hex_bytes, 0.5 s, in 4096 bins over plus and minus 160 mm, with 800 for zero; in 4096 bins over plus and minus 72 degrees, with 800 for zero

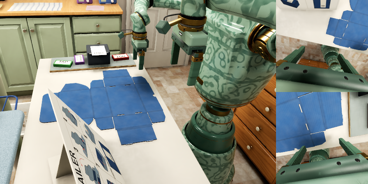R 28 514 1004, 0 100 -6, -24 6 97, 110. L 142 304 559, 0 100 0, -25 0 97, 110. Base. Camera 606, 3 57 82, 100 -6 0

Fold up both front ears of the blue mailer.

800800800800800800000807941A127EE801800291800800800
